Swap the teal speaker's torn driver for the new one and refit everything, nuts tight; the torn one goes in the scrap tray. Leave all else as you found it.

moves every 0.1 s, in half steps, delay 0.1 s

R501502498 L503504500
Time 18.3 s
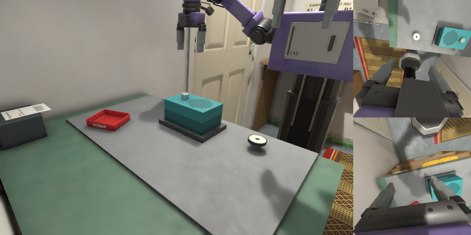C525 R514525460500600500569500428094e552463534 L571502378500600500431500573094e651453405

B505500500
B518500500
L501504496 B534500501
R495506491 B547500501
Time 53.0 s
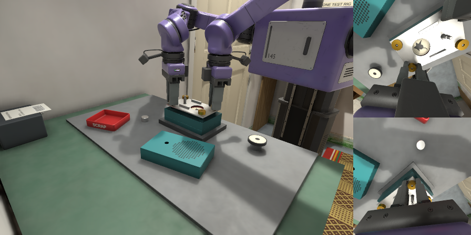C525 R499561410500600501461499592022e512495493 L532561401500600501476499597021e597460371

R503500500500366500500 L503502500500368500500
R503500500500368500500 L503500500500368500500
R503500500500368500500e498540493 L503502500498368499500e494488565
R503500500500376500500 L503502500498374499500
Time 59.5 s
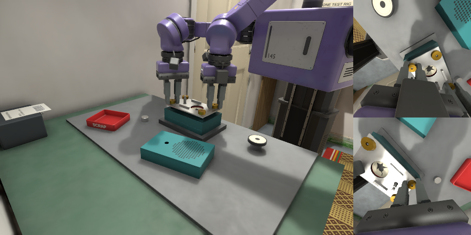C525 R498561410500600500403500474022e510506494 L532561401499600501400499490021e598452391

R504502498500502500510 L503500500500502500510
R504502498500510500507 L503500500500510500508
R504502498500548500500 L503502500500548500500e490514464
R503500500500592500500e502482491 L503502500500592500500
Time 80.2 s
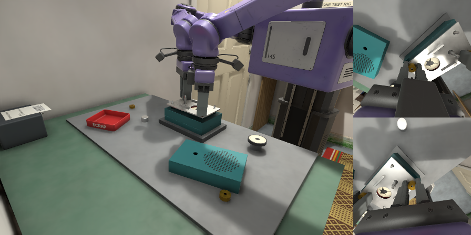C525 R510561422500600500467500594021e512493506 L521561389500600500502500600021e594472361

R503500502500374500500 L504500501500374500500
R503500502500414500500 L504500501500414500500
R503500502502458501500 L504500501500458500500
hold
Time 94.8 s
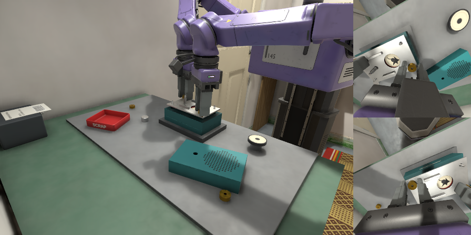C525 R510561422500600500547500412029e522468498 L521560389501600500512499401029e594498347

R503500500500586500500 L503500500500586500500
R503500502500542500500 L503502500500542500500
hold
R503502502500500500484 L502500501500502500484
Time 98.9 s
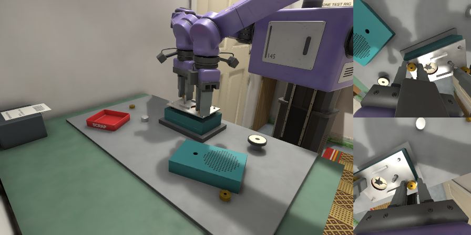C525 R510561422500600501454500589029e511496506 L521560389500600500489500599029e594469363

R504500501499632502500 L503500500500632500500
R504500501500632500500e506472487 L502502501498632499500e495554465
R503500500500632500500 L503502500498632499500
R502500501500632500500e508468483 L503502500500632500500e493552474
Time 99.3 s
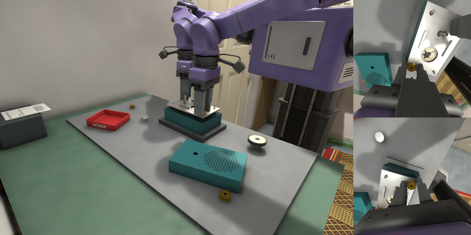C525 R510560422500600500535500594029e512489506 L521560389500600499566500575029e594477356

R502502501500632500500 L503500500500632500500
R503500500500632500500e511468483 L504502501500632500500e496552479
R503500500500634500500 L504502501500632500500
R503500500500634500500e515466478 L503502500500632500500e493550484
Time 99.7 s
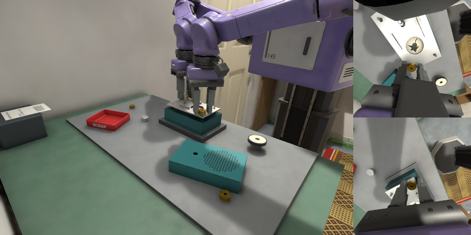C525 R510561422500600500596500527029e515481503 L521560389500600500600500491029e594487350

R502500501500626500500 L503500500500624500500
R502500501500586500500 L502502501500586500500
Le493524499
R502502501500510500500
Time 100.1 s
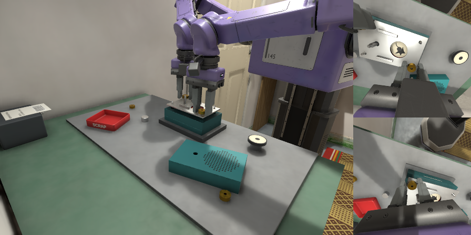C525 R510560422500600500596500470029e517475501 L521560389500600500579500439029e594491348

R502502501500500500484 L503500500500500500484
hold
L503500500500500500500
hold
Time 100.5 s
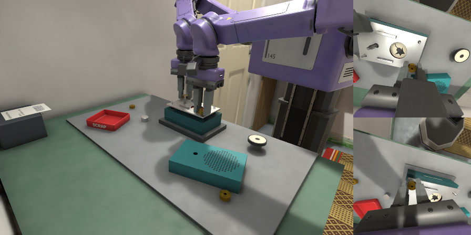C525 R510561422500600500595500469022e518475501 L521560389500600500578500437022e594493348

R503500500500492500500 L503500500500492500500
R503500500500454500500e489526501 L503500500500454500500
R504500501500410500500 L503500500500410500500
R504500501500380500500e481548508 L503500500500378500500e496466517
R504500501500370500500 L504500501499368502500
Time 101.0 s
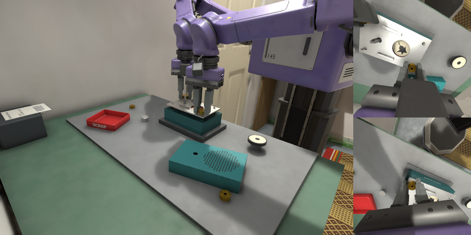C525 R510560422500600500600500494022e516478502 L521560389500600500591500458022e594490349

R503500500500368500500e482548506 L504500501499366502500e495466522
R503500500500366500500 L506500499499368502500
R504500501500366500500 L506500499500368500500
R504500501500368500500e488544503 L506500499500368500500e493464531
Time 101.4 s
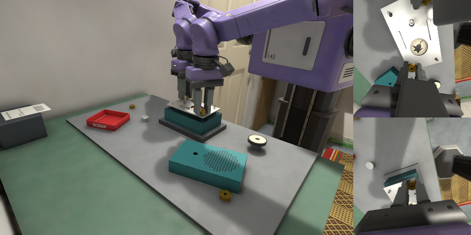C525 R510560422500600500572500569022e514485505 L521560389500600500592500539022e594482352

R504500501500368500500 L504500501500366500500
R504500501500368500500 L506500499499366502500e494468533
R504498501500366500500 L507498501499366502500
R505498504500366500500e493540499 L506498502500368500500
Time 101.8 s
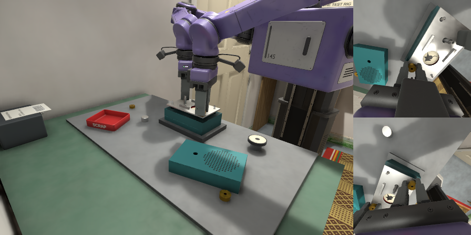C525 R510560422500600500497500600022e512492506 L521560389500600500532500595022e594474358

R505496504500366500500 L506496502500368500500
R503496502500376500500e494538498 L506494502500376500500e492474542
R503496502500414500500 L506496502500414500500
R503498502500458500500 L506498502500458500500
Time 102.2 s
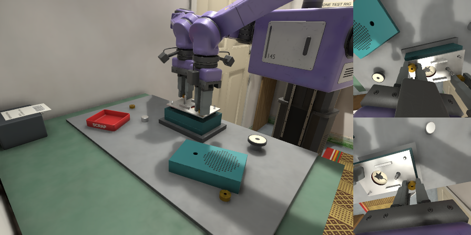C525 R510560422500600500424500565022e511498507 L521560389500600500453500588022e594467366

hold
hold
hold
R503486502 L506486502
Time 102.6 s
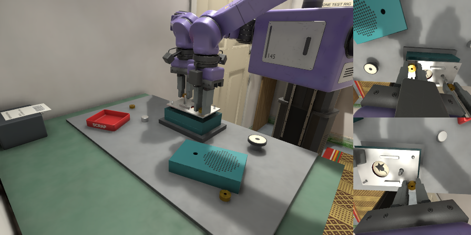C525 R510560422500600500413500550022e511499507 L521559389500600500437500577022e594465367

R500474503502502501500 L508474499500504500500
R479472507502508501500 L524470489500512500500
R453484508500516500500 L543480475500522500500
R417502511500526500500 L562492458500534500500
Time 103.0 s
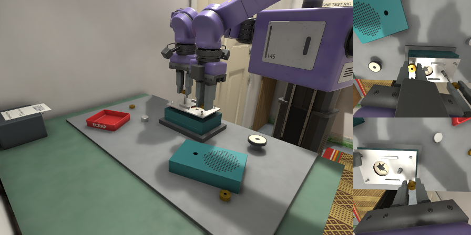C525 R506555423500600500416500554022e511497507 L524555387500600500442500581022e598463365

R392518513500532500500e498522493 L575504448501540498500e552498434
R379532516500536503500 L583512441500544497500e559506429
R375538518500538503500 L586518441500544497500e561512431
R378544518500538503500 L586522441498544499500e562514435
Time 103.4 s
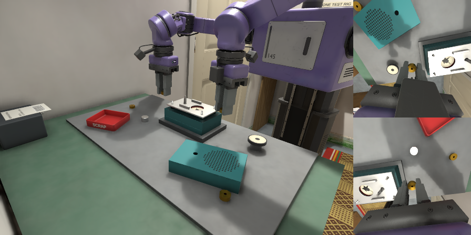C525 R488559425501600501427500568022e511500507 L536556379500600500462500592022e606461356

R381548518499538502500 L586526443500544500500e564518436
R388556515500536503500 L585530445500544500500e564526439
R401562515500534503500 L583534444498544499500e565532442
R427562511500526503500 L581538444498544499500e562536448
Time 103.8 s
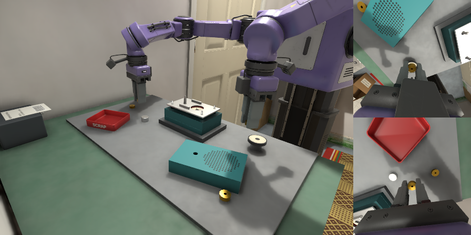C525 R466568428501600501444500583022e510504502 L551560368499600500488500599022e620463344

R457554506498520503500 L578544447500544497500e560540451
R483542502 L572552455501544498500
R498528503 L561558462500540500500
R502516501 L544558474500532500500
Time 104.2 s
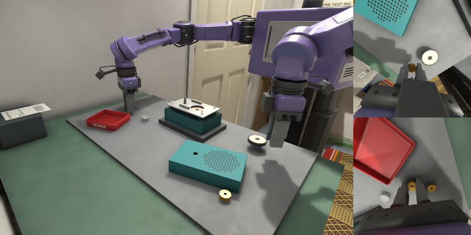C525 R458577429500600500454500589022e510509496 L564569359500600501516499599022e632470335

L525552484498522499500
R503504500 L511540493498512499500
L504526498
L502514501
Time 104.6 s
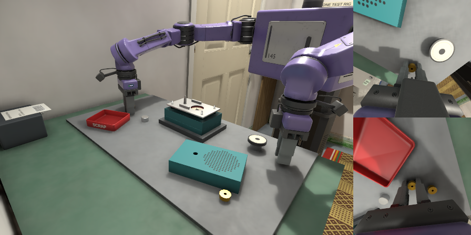C525 R458579429500600500454500589022e510510496 L568577356501600500529500596022e635475332

hold
hold
L503502500
hold
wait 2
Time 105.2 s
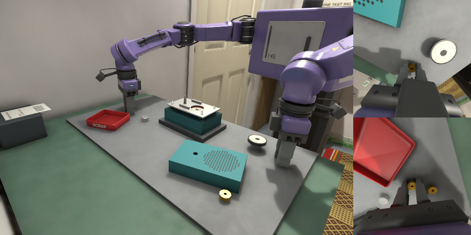C525 R458579429500600500454500589022e510510496 L568579356501600500529500596022e634476332

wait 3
R503500502500500500510 L503502500500500500510
hold
hold
R504500501
L502500501
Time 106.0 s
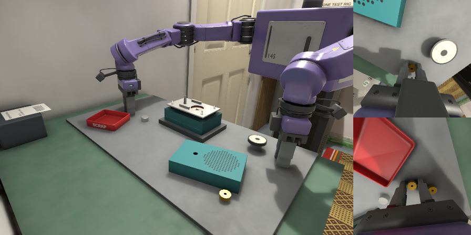C525 R458579429500600500454500589032e510510496 L568579356501600500529500596022e634476332

hold
hold
hold
R503486502 L503492500
R504460501 L503472500e510498500
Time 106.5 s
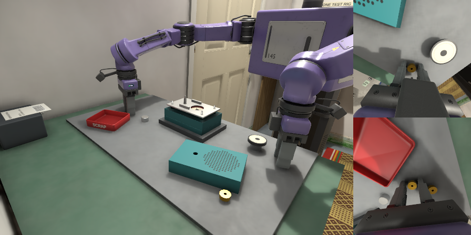C525 R458579429500600500454500589032e510510496 L568579356501600500529500596032e634476332

R504440501500508500500 L493446509500504500500e509488505
R508434499500522500500 L477418525502512501500
R513438500500536500500 L455410546500518500500
R514444498500542500500 L435420566500522500500
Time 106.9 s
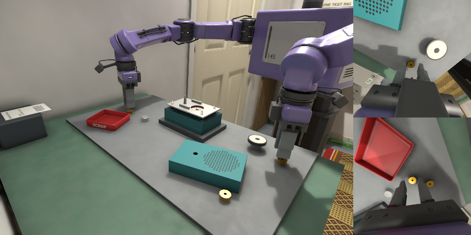C525 R458570429500600500459500591032e510506497 L567570358500600500532500595032e636473333

R516446500500544500540 L419438579500522500540e412470542
R517446498500542500500 L411454585500522500540e400484545
R518446497500542500500 L409466588500522500537e396494550
R519446495500540500500 L409474591502522501500e394502556
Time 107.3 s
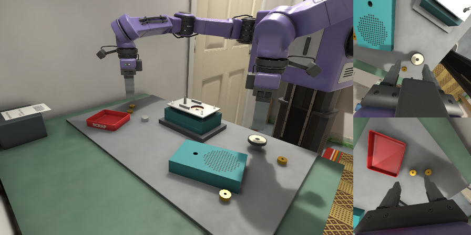C525 R460560429500600500484500599072e510500498 L553557370501600499544500590072e624466340

R517454495500536500500 L408478593502522501500e397510561
R514468498501524498500 L405482593502522501500e400518564
R510484500501514498500 L405486593502522501500e404526569
R506494499 L405490590500522503500e407534574
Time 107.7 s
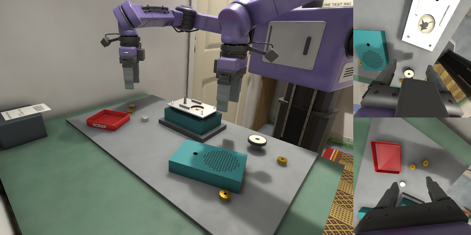C525 R463551428500600500507500600072e511495499 L536552387501600500556500583081e606466351

L417494582500518503500e420536572
L432498566500516503500e436536561
L453500547500510503500e455530543
L472502526500506503500
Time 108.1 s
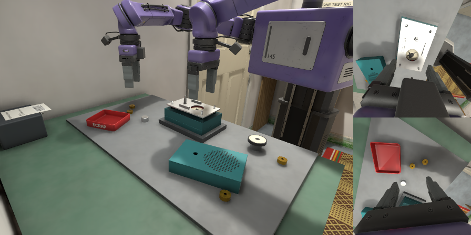C525 R463550428500600500509500600072e511494498 L520550402501600500566500575081e592471364

L484500513
L495502503500502500500
L499502502
hold
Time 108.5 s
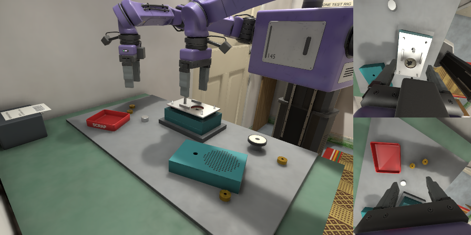C525 R463550427500600500509500600072e511494498 L516550406500600500568500573081e588473368

hold
hold
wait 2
L498520503500500503500
L489538507
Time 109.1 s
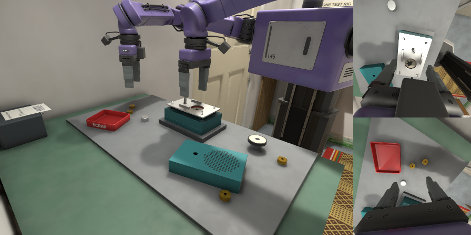C525 R463550427500600500509500600072e511494498 L515550406501600500569500573081e588473368

L491550508
L496546505
L502536501
L504524498
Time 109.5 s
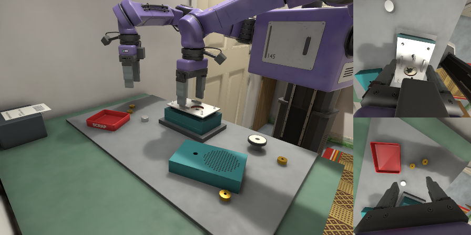C525 R463550428500600500509500600072e511494498 L513559407500600500569500573081e585477370

L503514500
hold
hold
hold
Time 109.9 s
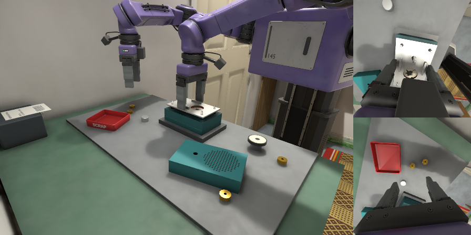C525 R463550427500600500509500600072e511494498 L513561407500600500569500573081e585478370

L503500500502498501476
hold
hold
hold
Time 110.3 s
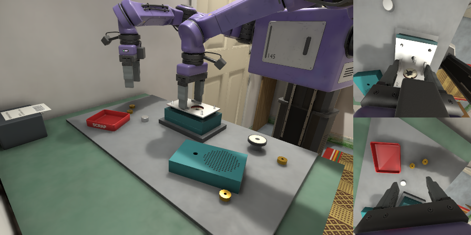C525 R463550428500600500509500600072e511494498 L513561407499600500568500573067e585478369

L503490500
L503470500
R525500492500508500500 L504450501e506490499
R564500474499522502500 L506440499e506488499
R601500457499532502500 L512442484
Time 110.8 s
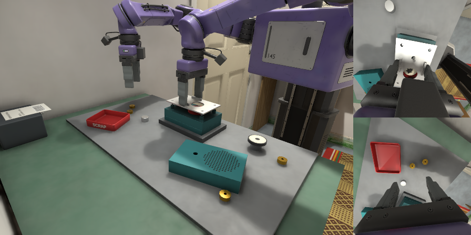C525 R465550427500600500512500599072e511493499 L513555407499600501568500573067e587475369

R617500450500538500500e504482488 L525450459
R619500447500540500500e505482478 L541466430
R619502447500540500500e505482468 L553486404
R618502446500540500500 L559506391
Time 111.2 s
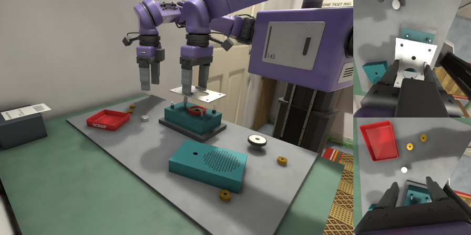C525 R482550419499600500532500595072e512490499 L517547401499600501568500573067e592471364

R618502448501538498500 L563518386
R613500452500536500500 L562526388e559516427
R605502456500534500500 L562530391e559524429
R588502463498530499500 L562540393498500499500e557530435
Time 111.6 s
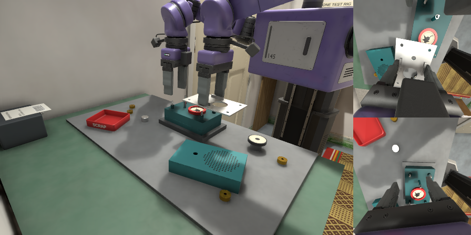C525 R503550409499600500554500584072e514484493 L527549381499600501568500573067e604470350

R569502471498524499500 L559546394e556532443
R547500479498516499500 L557554397e552536447
R530500488500510500500 L553562402e547542453
R518500494 L549570413
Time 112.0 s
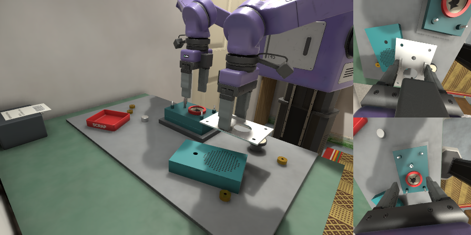C525 R517551403499600500567501574072e517480487 L537557362499600501568500573067e616475338

L541578430
L529576451
L517566473
L510554488
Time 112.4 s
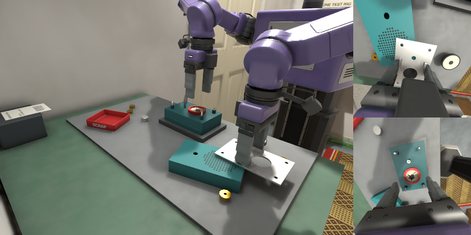C525 R519550402499600500568501573072e517479486 L545570348498600501568500573067e623482332

L509560489
L507562491
L494510488501500498500
hold
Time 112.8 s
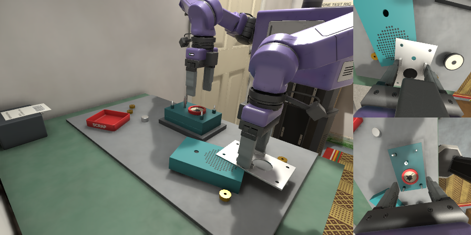C525 R519550404499600499568501573072e517480485 L545570348496600500568502573067e623483331

hold
hold
hold
L505510509
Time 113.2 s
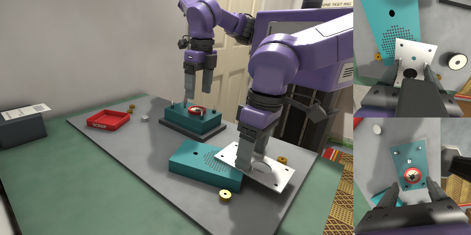C525 R519551401499600501568500573072e518480485 L544570345496600501568502573067e624483332

L504508511
L503506505
L503504500
L503502500
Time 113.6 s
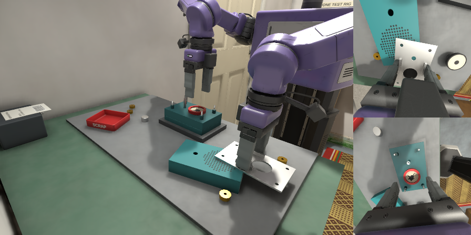C525 R518550403499600500568501573072e517480486 L544570346497600501568502573067e624482332

R503502500
R502514501 L503494502
R502538497 L503480502
R502560497500500497500 L504470501500508500500
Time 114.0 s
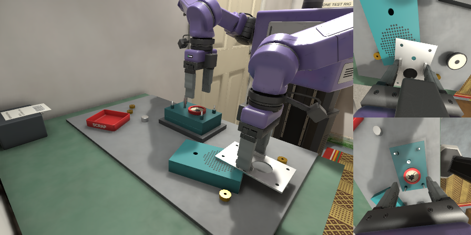C525 R519551402499600500568501573072e517480486 L544570346497600501568501573067e624482332

R502568497 L507470498500524500500
R502558501 L511478496500538500500e509512492
R503540502 L515484491500544500500
R503524502 L520490488500544500500
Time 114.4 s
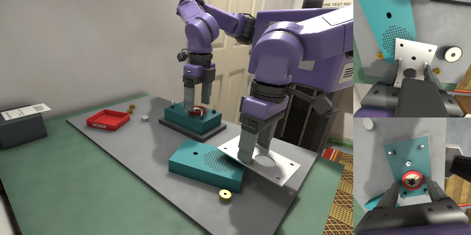C525 R519561402501600500568500573072e516484484 L545565345497600501577501564067e626481331

R503512500 L521494486500544500500
R503506500499500502480 L524498486498544499500
L523500488498544499500
R503492502 L523502488498544499500
